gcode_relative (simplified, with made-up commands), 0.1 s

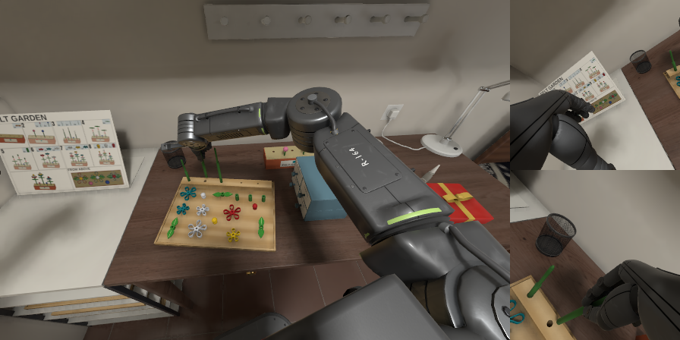R 648 -20 154, 0 0 -100, 99 -15 0, 0, tips 13 34 104, 20 43 105, 4 49 105, -8 34 49, -17 32 45. L 459 337 353, 0 0 -100, -100 0 0, 81, tips 13 10 103, 18 -89 104, 3 -90 105, -11 -90 102, -24 -88 86. Base. Head -21 46. Camera 129 -26 592, 65 -25 -72, -35 -93 0

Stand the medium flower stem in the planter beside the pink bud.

T1 G91 G1 X9.6 Y-19.3 Z3.7 A-0.1 B0.1 C0.7 S0.0
